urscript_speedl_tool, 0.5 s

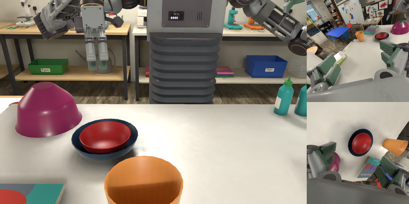R -147 200 639, 11 89 -45, 22 -46 -86, 112. L 418 44 699, -64 37 -68, -71 5 70, 112. Camera 397, 1 43 90, 100 -1 0

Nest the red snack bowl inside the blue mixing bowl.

halt
